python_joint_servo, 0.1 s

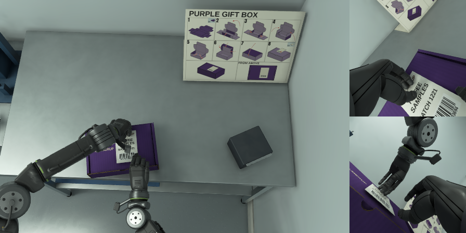R joints 76 11 -92 80 159 37 -84, 657 137 956, 70 39 -60, 47 38 79, 10, tips 13 23 104, 13 56 105, 5 36 62, -8 34 55, -18 33 50. L joints 106 25 -121 55 99 -54 45, 706 220 940, -11 -12 -99, -96 -23 13, 12, tips 13 -27 105, 18 -52 106, 3 -52 105, -10 -53 102, -23 -54 92. Torso joints 643. Base. Camera 479 -117 2160, 30 18 -94, 53 -85 1
right.servo_j([1.328, 0.192, -1.604, 1.393, 2.769, 0.654, -1.460])
right.gripper.move(0.010)
right.move_thumb(0.013, 0.023, 0.104)
right.move_index(0.013, 0.056, 0.105)
right.move_middle(0.005, 0.036, 0.062)
right.move_ring(-0.008, 0.034, 0.055)
right.move_little(-0.018, 0.033, 0.050)
left.servo_j([1.847, 0.445, -2.111, 0.957, 1.728, -0.943, 0.787])
left.gripper.move(0.012)
left.move_thumb(0.013, -0.027, 0.105)
left.move_index(0.018, -0.052, 0.106)
left.move_middle(0.003, -0.052, 0.105)
left.move_ring(-0.010, -0.053, 0.102)
left.move_little(-0.023, -0.054, 0.092)
torso.move(0.643)
base.move(0.000, 0.000, 0.000)

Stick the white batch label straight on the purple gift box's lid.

right.servo_j([1.448, 0.184, -1.719, 1.196, 2.868, 0.360, -1.296])
right.gripper.move(0.011)
right.move_thumb(0.012, 0.022, 0.104)
right.move_middle(0.005, 0.037, 0.062)
left.servo_j([1.836, 0.442, -2.108, 0.946, 1.734, -0.942, 0.778])
left.gripper.move(0.019)
left.move_middle(0.003, -0.065, 0.110)
torso.move(0.642)
